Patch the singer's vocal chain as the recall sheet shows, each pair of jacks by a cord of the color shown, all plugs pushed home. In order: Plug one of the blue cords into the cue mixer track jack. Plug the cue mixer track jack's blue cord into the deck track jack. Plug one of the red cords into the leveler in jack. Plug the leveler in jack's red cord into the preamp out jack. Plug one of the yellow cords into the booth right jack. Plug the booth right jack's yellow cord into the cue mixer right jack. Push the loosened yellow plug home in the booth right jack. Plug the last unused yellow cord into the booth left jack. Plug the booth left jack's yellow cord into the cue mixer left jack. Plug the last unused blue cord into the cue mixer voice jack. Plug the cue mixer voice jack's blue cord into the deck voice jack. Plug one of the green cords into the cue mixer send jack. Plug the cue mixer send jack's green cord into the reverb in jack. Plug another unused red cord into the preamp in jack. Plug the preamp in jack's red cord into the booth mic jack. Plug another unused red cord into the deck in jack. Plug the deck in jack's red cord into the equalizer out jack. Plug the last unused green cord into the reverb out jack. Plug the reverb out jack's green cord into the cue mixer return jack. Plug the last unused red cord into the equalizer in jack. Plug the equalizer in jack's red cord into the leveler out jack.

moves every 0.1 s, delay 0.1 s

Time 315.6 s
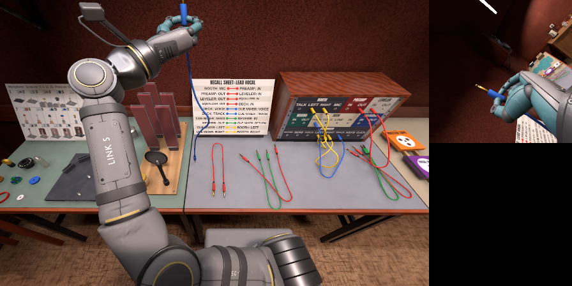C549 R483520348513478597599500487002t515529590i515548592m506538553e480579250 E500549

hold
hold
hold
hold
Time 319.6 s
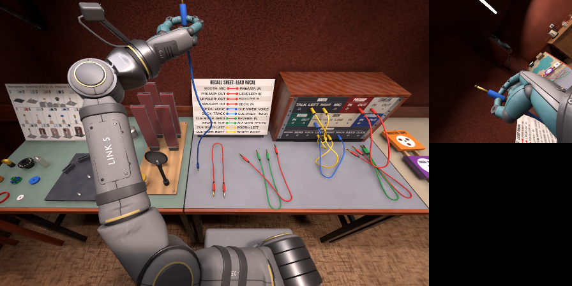C549 R483520348513478597599500487002t514529590i516548591m506538553e480579250 E500549

hold
B500496500
B500486500
B500474500
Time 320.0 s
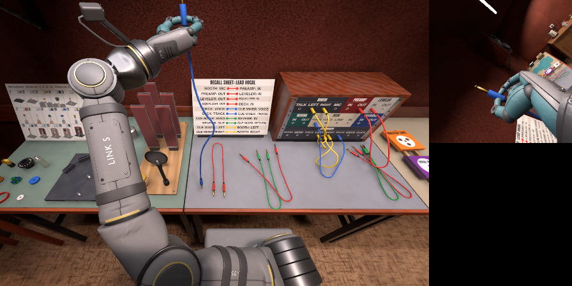C549 R483520348513478597599500487002t514529590i516548591m506538553e480579250 E500549

B500462500
B499451500
B499442500
B499436500
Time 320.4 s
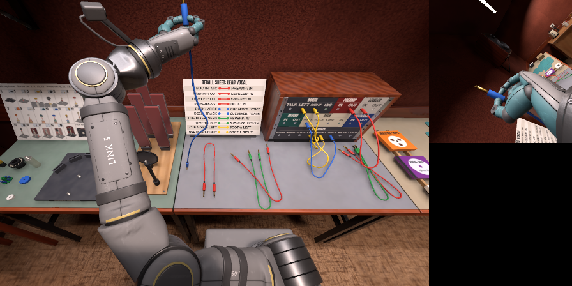C549 R484520348513478597599500486002t514529590i516548591m506538553e481579250 E500549

B500431500
B500428500
B500428500
B499430500
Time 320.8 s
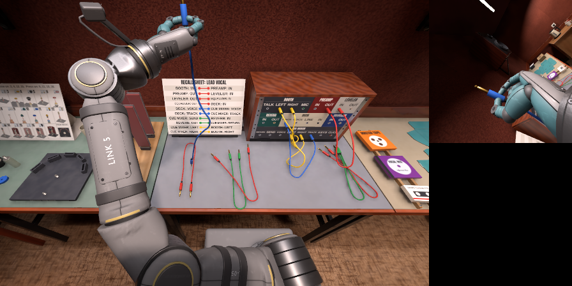C549 R484520348513478597599500486002t514529590i516548591m506538553e480579250 E500549

Rt500510495i502489494 B499434500
B499439500
B500448500
B500458500
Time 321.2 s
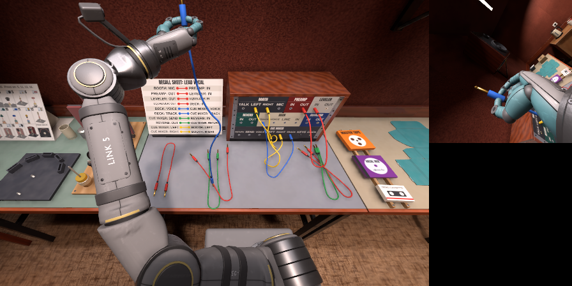C549 R483520348513478597599500487002t513529590i515548592m506538553e482579250 E500549

B500469500
R499500501 B500481500
hold
hold
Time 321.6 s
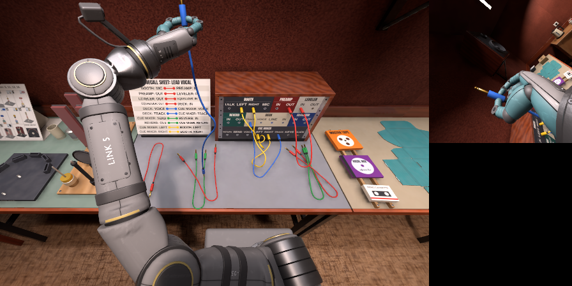C549 R483520348513478597599500487002t513529590i515548592m506538553e479579250 E500549

hold
hold
hold
hold
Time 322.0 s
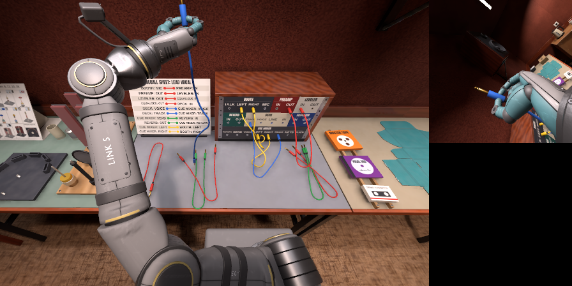C549 R483520348513478597599500487002t513529590i515548592m506538553e480579250 E500549

hold
hold
hold
hold
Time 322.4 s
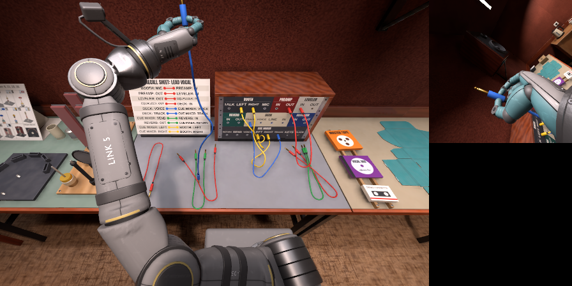C549 R483520348513478597599500487002t513529590i515548592m506538553e480579250 E500549

hold
hold
hold
R498500499
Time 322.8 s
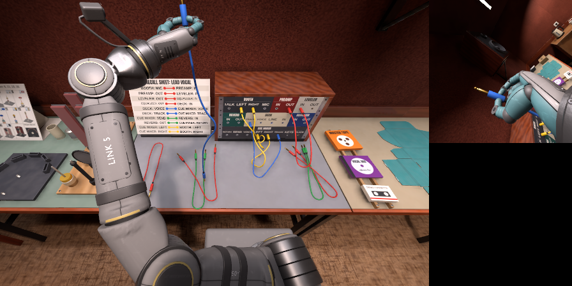C549 R483520348513478597599500487002t513529590i515548592m506538553e480579250 E500549

R494500496
R488500493
R483500490
R481501488
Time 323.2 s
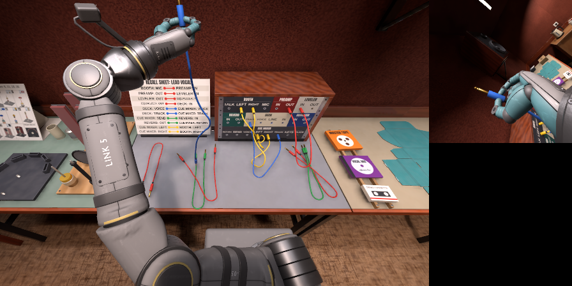C549 R482520347513478597599500487002t513529590i515548592m506538553e480579250 E500549

R479501487
R476502485
R472503484
R470505482
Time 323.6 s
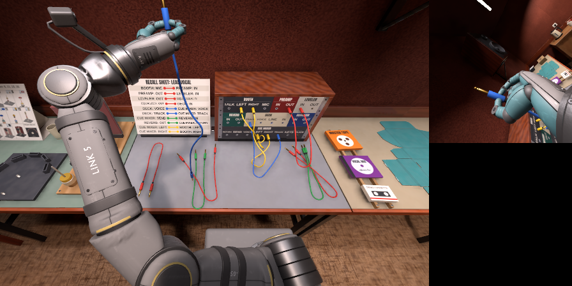C549 R475521342513478597599500487002t513529590i515548592m506538553e479580250 E500549

R469507482
R472508484
R476509486
R479511487
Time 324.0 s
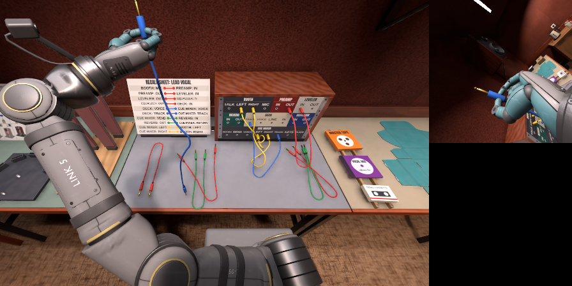C549 R464523336513477597599500487002t513529590i515548592m506538553e479581251 E500549

R480513488
R483516489
R487518493
R497518498
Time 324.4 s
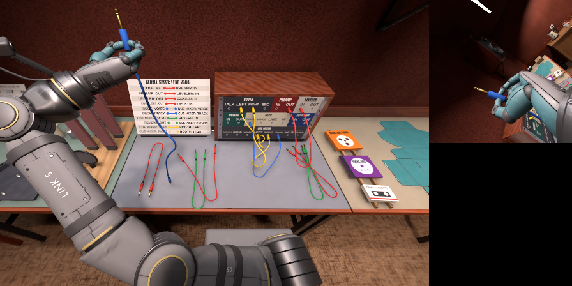C549 R457527332513477597599500486002t513529590i515548592m506538553e478583252 E500549

R506517504
R517521511
R524527517498500500500
R530536522495501499500
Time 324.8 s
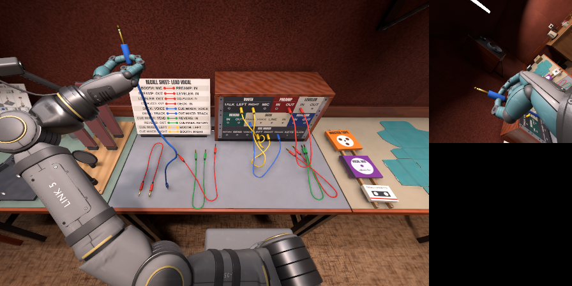C549 R457533332513477597599500487002t513529590i515548592m506538553e477587248 E500549

R533543524492501499500e500514478
R534549525488502498500
R533553524486503498500
R531555523484503497500e498515492
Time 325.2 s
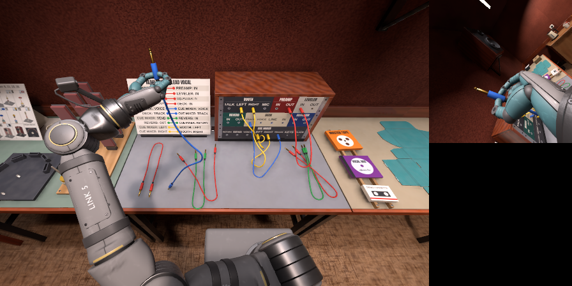C549 R467546339514484598599497486002t513529590i515548592m506538553e476592241 E500549

R529556522482503496500e497519495
R528556521481503496500e497516498
R528556521480503496500e498507501
R528556521479504496500e502491500
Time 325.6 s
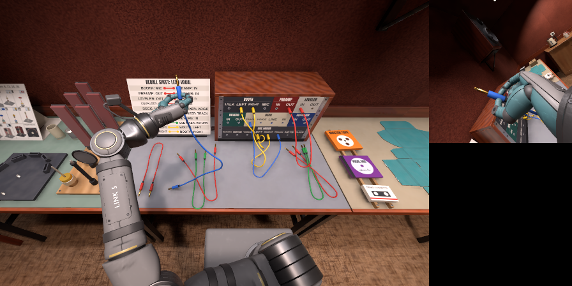C549 R476565346516502599598490484002t513529590i515548592m506538553e475598239 E500549

R528557522478504496500e505477502
R527557521478504495500e505472508
R527557521477504495500e503478513
R527556521477504495500e500487518
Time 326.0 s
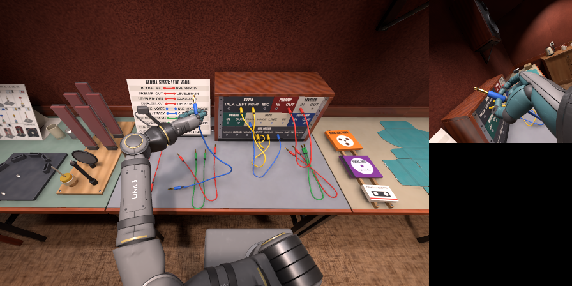C549 R485584353522524595597481483002t513529590i515548592m506538553e476593240 E500549

R527556521477504495500e498493523
R527556521478503495500
R527556522478503495500
R527556522478503495500
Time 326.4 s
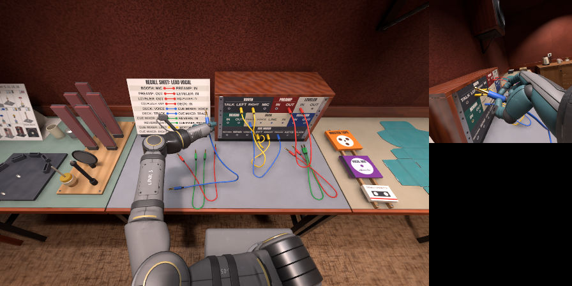C549 R494604359528545585594471484002t513529590i515548592m506538553e476590247 E500549

R527556522479504495500
R527557521479503495500
R528557521480503495500e501507541
R528556521482503495500e504505543
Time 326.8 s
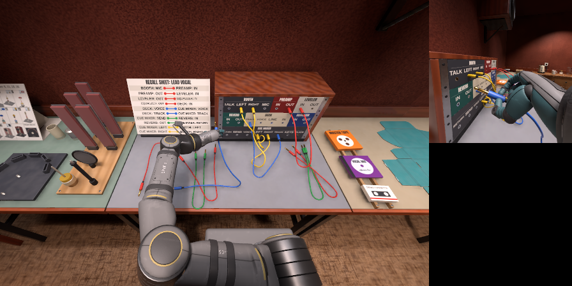C549 R502623366534562571592462489002t513529590i515548592m506538553e475592258 E500549

R528555522483503495500e506509544
R530554522485502496500e508511545
R533553523486502497500e511514545
R537549525490501498500e512518543
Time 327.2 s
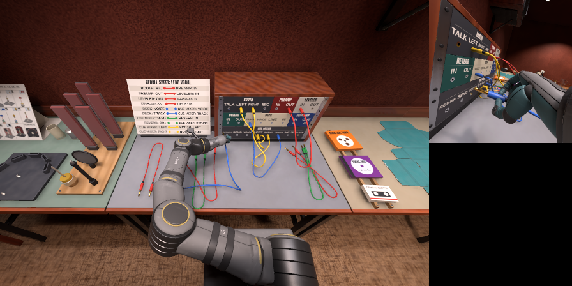C549 R512642372541572556589455494002t513529590i515548591m506538553e476595272 E500549

R542544526493501499500e513521538
R547537524e515517536
R549530521e516512532
R536520514e512506521
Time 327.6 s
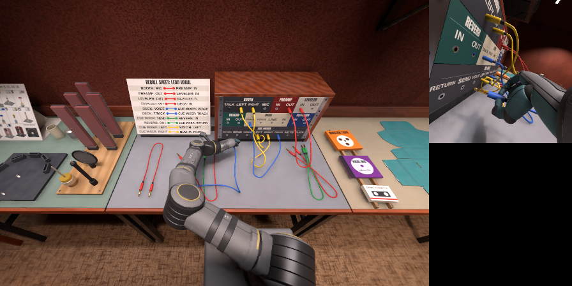C549 R525657380543576548588452497002t513529590i515548591m506538553e480601285 E500549

R521510507
hold
hold
hold
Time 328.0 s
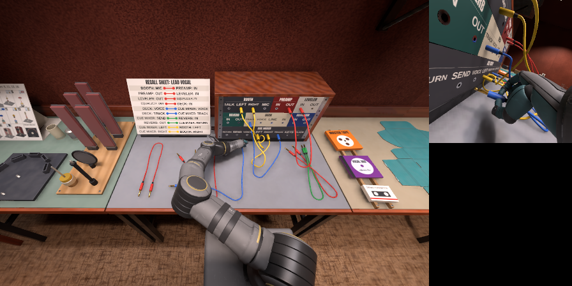C549 R533662384543577548588452497002t513529590i515548592m506538553e483603291 E500549

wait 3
R500499500
hold
hold
R515502501
R528505502
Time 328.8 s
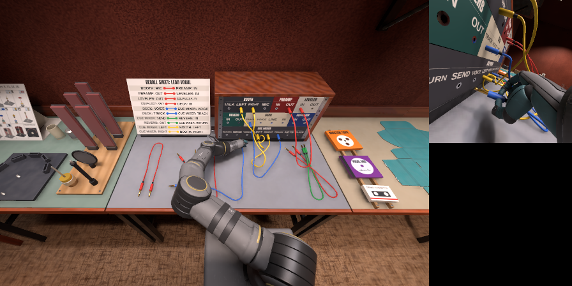C549 R533662384543577548588453497002t513529590i515548592m506538553e483603291 E500549

R534506504
R528504506
R518502507t503511494
R509501507
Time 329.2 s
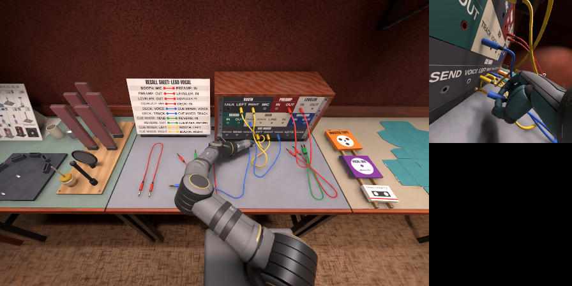C549 R542664385543577548588452497002t513529590i515548592m506538553e485604293 E500549

R504500506
R502500504
hold
R501500502
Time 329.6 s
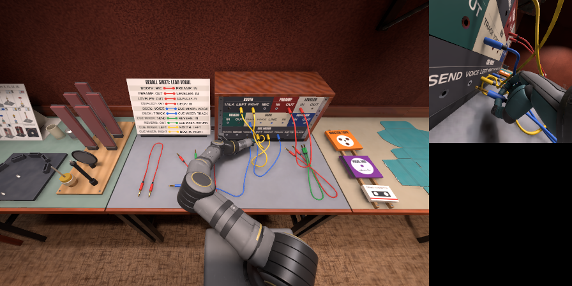C549 R544664387543577548588452497002t514529590i515548591m506538553e486605295 E500549

hold
hold
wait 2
R501499501500501500500
R500499502500502500500
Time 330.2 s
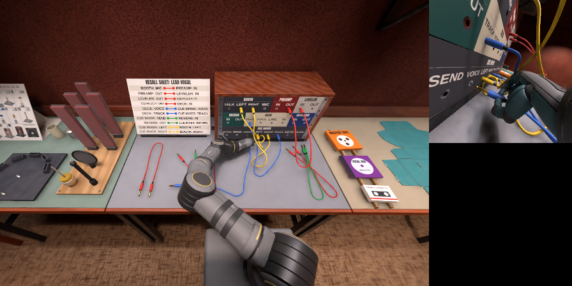C549 R544664387543577548588452497002t514529590i515548592m506538553e486605295 E500549

R500499505
R500499508
R500499509
R501500509
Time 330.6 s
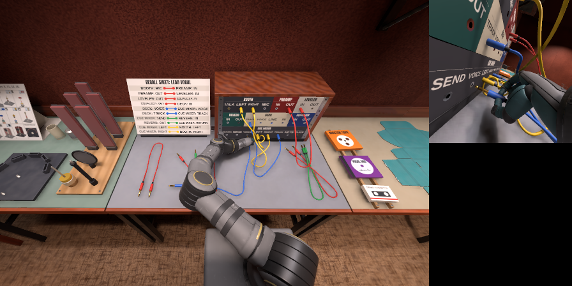C549 R544664388544576547588452496002t514529590i515548592m506538553e487606296 E500549

R501500507
R501500506500500500500
R501499504
hold
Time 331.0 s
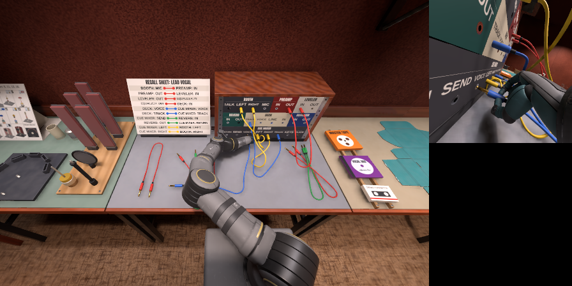C549 R544664391544576547588452496002t514529590i515548592m506538553e489607298 E500549

R501499501502499500500e500500501
R501499500505498500500e497499496
R501500500508496500500
R501500500509495500500e494499492
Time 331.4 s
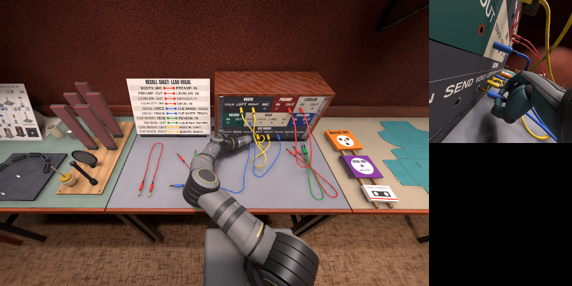C549 R544663392544576549588452495002t514529590i515548592m506538553e489607298 E500549

R501500500509495500500
R500500500507496500500e497499497
hold
R501500500
